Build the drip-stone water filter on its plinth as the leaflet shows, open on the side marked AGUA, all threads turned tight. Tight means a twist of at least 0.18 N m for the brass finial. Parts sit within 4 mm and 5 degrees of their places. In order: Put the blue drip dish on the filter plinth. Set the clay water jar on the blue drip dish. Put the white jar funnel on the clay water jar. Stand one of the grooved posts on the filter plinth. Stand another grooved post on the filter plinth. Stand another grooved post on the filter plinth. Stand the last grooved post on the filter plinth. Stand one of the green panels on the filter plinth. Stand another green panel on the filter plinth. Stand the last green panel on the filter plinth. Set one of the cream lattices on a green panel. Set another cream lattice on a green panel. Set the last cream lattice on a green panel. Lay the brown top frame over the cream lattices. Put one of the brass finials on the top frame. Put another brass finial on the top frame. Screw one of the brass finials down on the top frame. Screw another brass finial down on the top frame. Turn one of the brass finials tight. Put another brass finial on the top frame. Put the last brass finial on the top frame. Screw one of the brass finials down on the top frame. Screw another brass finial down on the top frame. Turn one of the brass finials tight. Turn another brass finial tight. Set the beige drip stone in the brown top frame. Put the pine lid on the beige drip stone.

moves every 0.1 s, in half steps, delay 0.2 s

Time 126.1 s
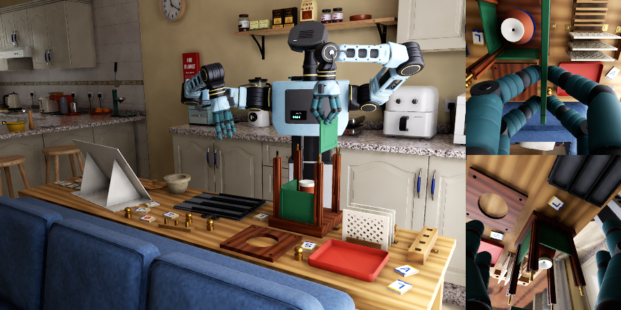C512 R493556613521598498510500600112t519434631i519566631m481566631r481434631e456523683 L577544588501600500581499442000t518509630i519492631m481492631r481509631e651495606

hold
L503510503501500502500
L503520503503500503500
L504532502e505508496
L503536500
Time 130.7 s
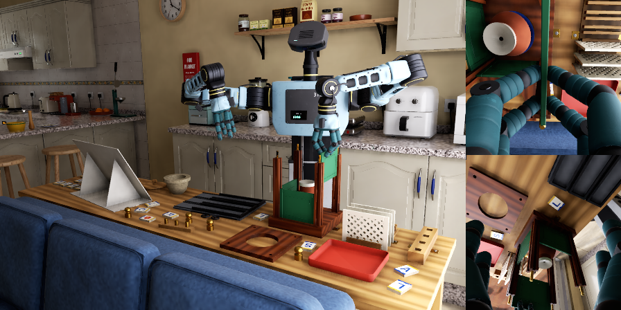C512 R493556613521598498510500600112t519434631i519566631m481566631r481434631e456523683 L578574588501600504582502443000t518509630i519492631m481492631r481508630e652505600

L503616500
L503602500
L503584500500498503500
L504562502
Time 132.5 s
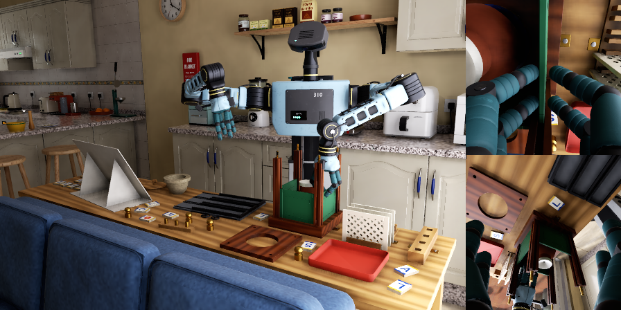C512 R493556613521598498510500600112t519434631i519566631m481566631r481434631e456523683 L578606588498600506582504443010t518513630i519487631m481487631r481513631e648520596

L506408500500508500500r500501500
L518424493500532500500t500501501r500501500
L534452481497556500500
L548486469497578500500t500501500
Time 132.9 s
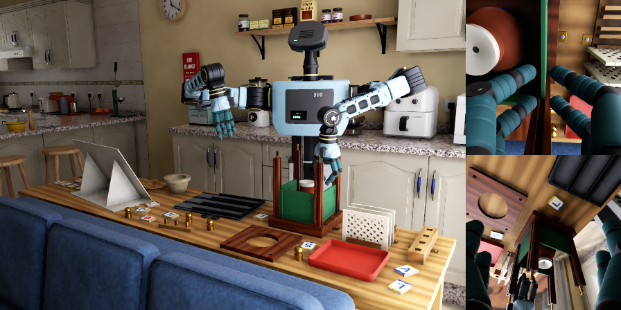C512 R493556613521598498510500600112t519434631i519566631m481566631r481434631e456523683 L578594587498600505581504441013t518514630i519485631m481485631r481515631e650514597

L558510463497590500500e536514505
L562524462497596500500
L562528462496598501500
L561532463496598501500
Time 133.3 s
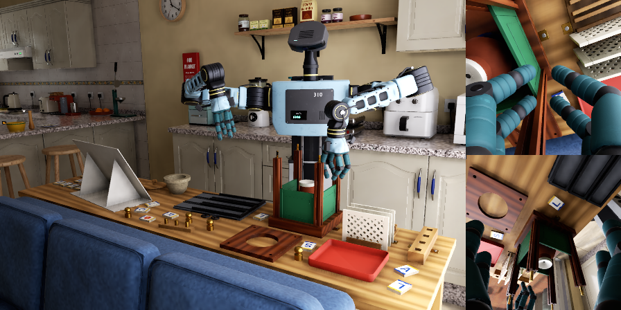C512 R493556613521598498510500600112t519434631i519566631m481566631r481434631e456523683 L586591582500600504548504412014t518515631i519485631m481485631r481515631e656514599

L561532463496596501500e538522510
L561534463496596501500e536520511
L561532463496596501500e533520511
L556530467497588503500e530518511
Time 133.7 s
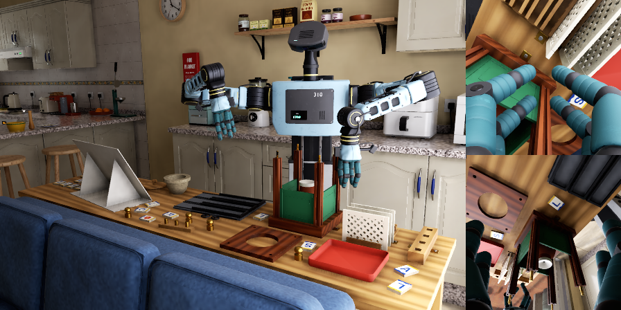C512 R493556613521598498510500600112t519434631i519566631m481566631r481434631e456523683 L596596576501600502494502400015t518516631i519485631m481485631r481515631e663518600

L547524472497576503500
L532516483498550501500
hold
hold
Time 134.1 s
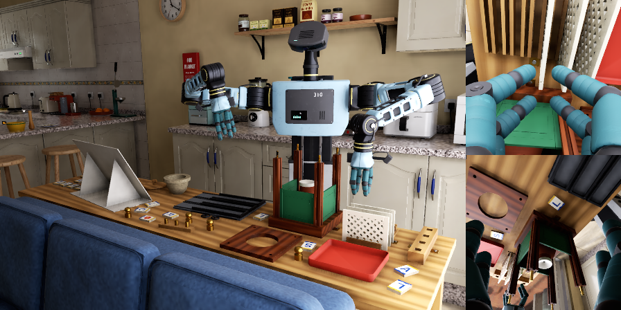C512 R493556613521598498510500600112t519434631i519566631m481566631r481434631e456523683 L605601570500600501447500415015t518516631i519485631m481485631r481515631e669521602

hold
hold
L500514500
L500530500498500501500
L500544500
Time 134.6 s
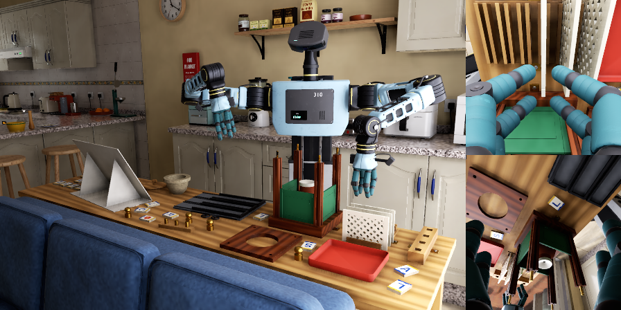C512 R493556613521598498510500600112t519434631i519566631m481566631r481434631e456523683 L606602569500600501442500419015t518516631i519485631m481485631r481515631e670522603

L501550502
L500550503
L500544503t500496500i500505500m500505500r500496500
L500528503
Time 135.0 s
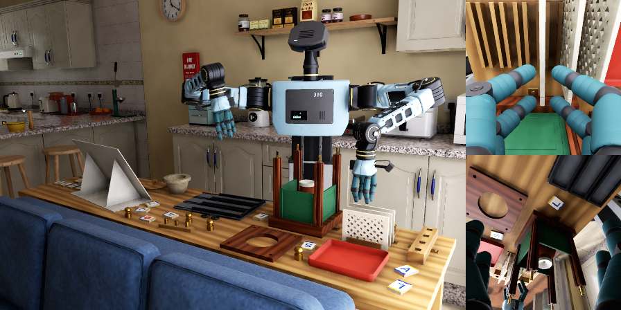C512 R493556613521598498510500600112t519434631i519566631m481566631r481434631e456523683 L606608569500600500442500419015t518516631i519485631m481485631r481515631e669525602

L501516502t500496500i500505500m500505500r500496500
Lt500496500i500505500m500505500r500496500
Lt500496500i500505500m500505500r500496500
Lt501500500i500501500m500501500r500499500
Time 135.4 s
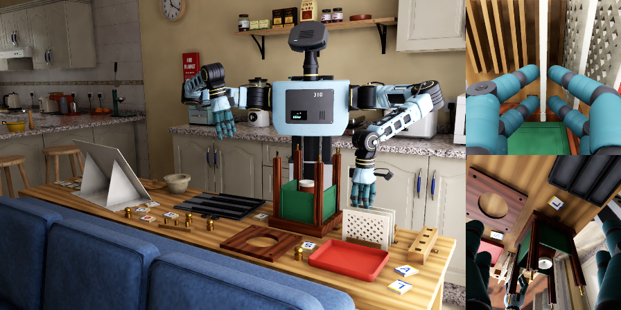C512 R493556613521598498510500600112t519434631i519566631m481566631r481434631e456523683 L606614569500600500441500419006t518512631i519489631m481489631r481512631e668527601

Lt500496498i500508496m500507496r500493497
Lt500491495i500515492m500514492r500486493
Lt500488494i500519490m500519490r500481490
L503486503499500498500
L503462503m500517491
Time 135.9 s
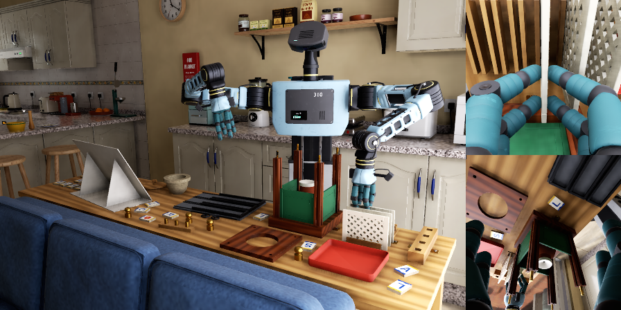C512 R493556613521598498510500600112t519434631i519566631m481566631r481434631e456523683 L606615569500600500442500419002t518510631i519492631m481492631r481510631e668527601

L501432502e509468508
L500404503e512460511
L500382503e516452515
L498370504e514452517
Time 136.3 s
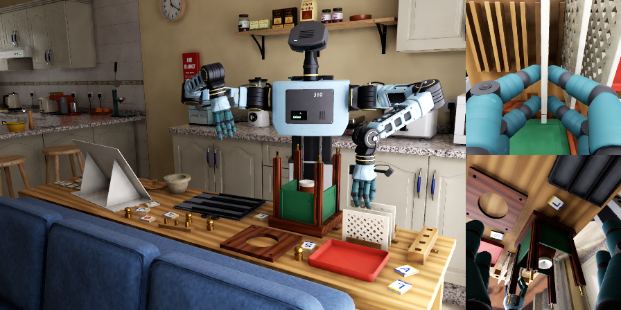C512 R493556613521598498510500600112t519434631i519566631m481566631r481434631e456523683 L606610569500600499442500419000t518509630i519492631m481492630r481509630e669525602

L494368508502496499500e506454513
L483372514502488499500e495454510
L473382521502474499500e485454505
L464394529502460499500e474454501
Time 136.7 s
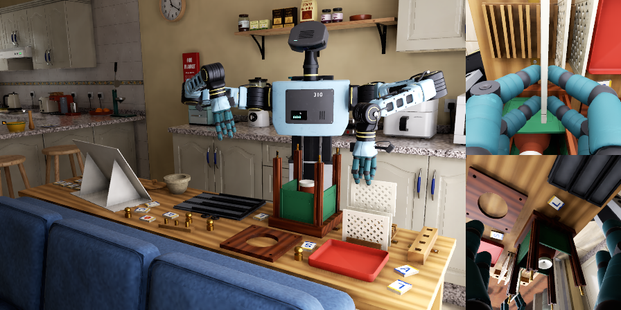C512 R493556613521598498510500600112t519434631i519566631m481566631r481434631e456523683 L605589570500600499442499419000t518509630i519492631m481492630r481509630e672517605

L452406536502452499500e466454498
L443416544502448499500e459456496
L434426549503446500500e451456495
L429434553501446502500e444456496
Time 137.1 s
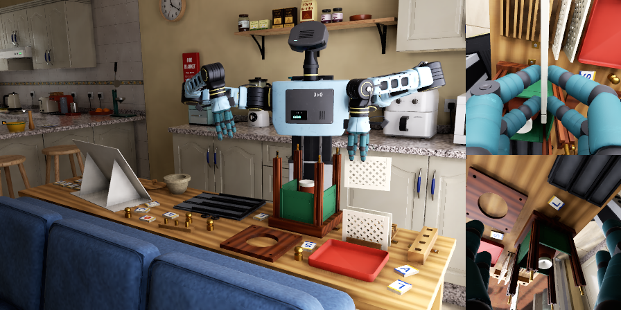C512 R493556613521598498510500600112t519434631i519566631m481566631r481434631e456523683 L600571573500600499459499409000t518509630i519492631m481492630r481509630e669510605

L426442556501446502500e439456497
L423446558500446500500
L422448557500446500500
L422448557501446502500
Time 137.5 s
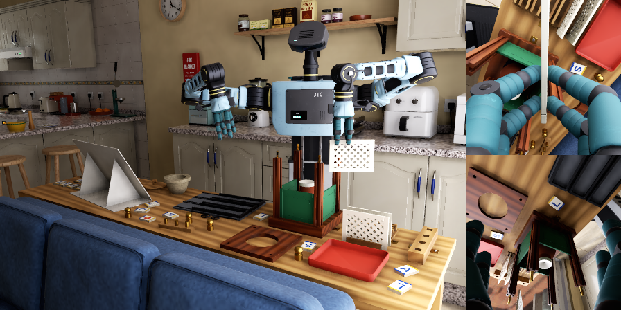C512 R493556613521598498510500600112t519434631i519566631m481566631r481434631e456523683 L590561580501600499485500401000t518509630i519492631m481492630r481509630e661502605

L422448557501446502500e430458510
L423448558501446502500e428458517
L423448558501446502500e426458522
L423450558501446502500e426462524
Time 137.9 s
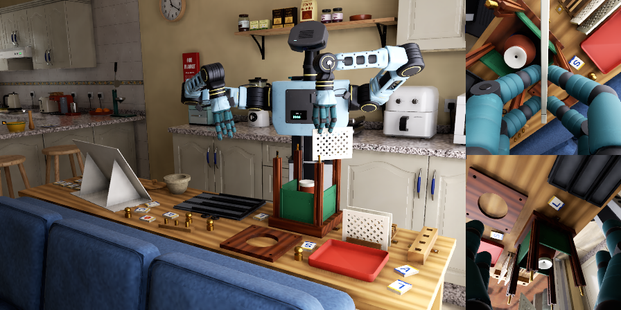C512 R493556613521598498510500600112t519434631i519566631m481566631r481434631e456523683 L576552589501600500516499401000t518509630i519492631m481492630r481509630e649495605

L423452558501446502500e424464529
L423454558500446500500
L422464560498446501500
L422482560498448501500
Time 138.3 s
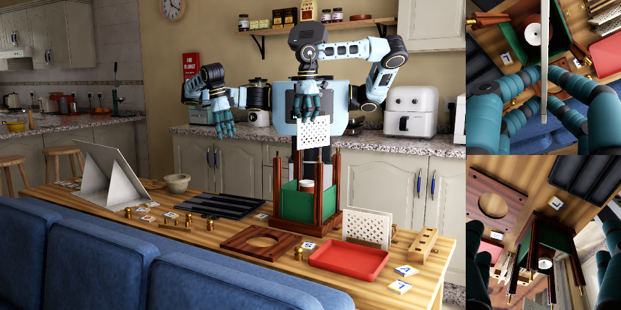C512 R493556613521598498510500600112t519434631i519566631m481566631r481434631e456523683 L561542600501600500550500413000t518509630i519492631m481492630r481509630e637488609

L435508551500454503500e434490525
L456534535500462503500e455498515
L479542518501472502500e476502505
hold
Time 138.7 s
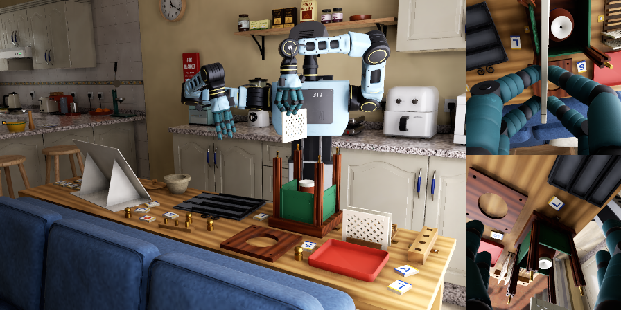C512 R493556613521598498510500600112t519434631i519566631m481566631r481434631e456523683 L548539609501600500573499432000t518509630i519492631m481492630r481509630e624484615

L503514503
L504504502
hold
hold
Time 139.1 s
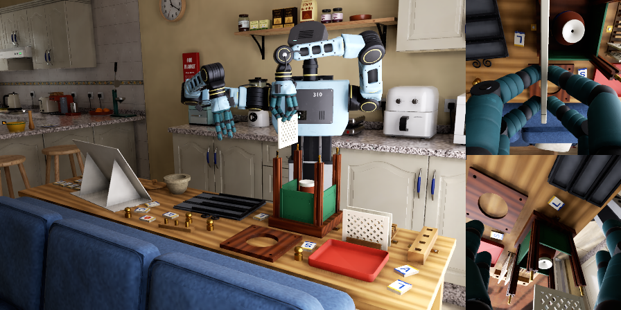C512 R493556613521598498510500600112t519434631i519566631m481566631r481434631e456523683 L545544611501600501581500442000t518509630i519492631m481492630r481509630e621484615

L501510502498500501500
L501520502497500503500
L501532502
L504536502
